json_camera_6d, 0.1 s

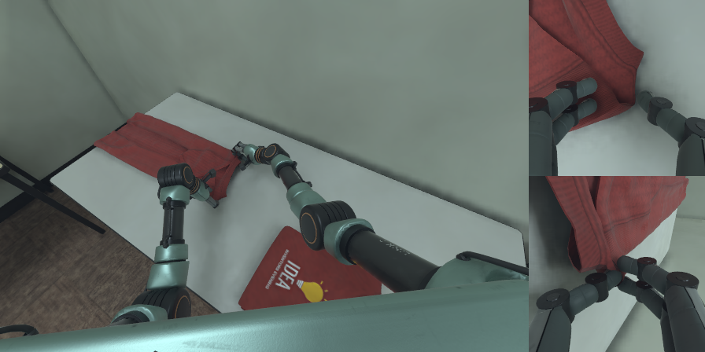R -112 -95 877, -65 -13 75, -47 -70 -54, 0, tips 0 -4 141, 12 8 145, -12 7 144. L -199 79 784, 17 32 93, 66 66 -35, 40, tips 0 29 146, 12 -28 147, -12 -28 146. Base. Head -6 54. Camera 710, 0 -58 -81
{"right": {"position": [-0.112, -0.095, 0.877], "rotation": [-0.592, 0.703, -0.394, -0.474, -0.699, -0.536], "gripper": 0.000, "thumb": [0.000, -0.004, 0.141], "index": [0.012, 0.008, 0.145], "middle": [-0.012, 0.007, 0.144]}, "left": {"position": [-0.199, 0.079, 0.784], "rotation": [0.731, -0.675, 0.099, 0.660, 0.663, -0.352], "gripper": 0.040, "thumb": [0.000, 0.029, 0.146], "index": [0.012, -0.028, 0.147], "middle": [-0.012, -0.028, 0.146]}, "base": [0.000, 0.000, 0.000], "head": [-0.099, 0.950]}

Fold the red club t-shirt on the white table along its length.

{"right": {"position": [-0.112, -0.095, 0.877], "rotation": [-0.592, 0.703, -0.394, -0.474, -0.699, -0.536], "gripper": 0.000, "thumb": [0.000, 0.017, 0.128], "index": [0.012, -0.010, 0.135], "middle": [-0.012, -0.010, 0.135]}, "left": {"position": [-0.198, 0.080, 0.786], "rotation": [0.731, -0.675, 0.099, 0.660, 0.663, -0.352], "gripper": 0.040, "thumb": [0.000, 0.029, 0.146], "index": [0.012, -0.028, 0.147], "middle": [-0.012, -0.028, 0.146]}, "base": [0.000, 0.000, 0.000], "head": [-0.100, 0.950]}
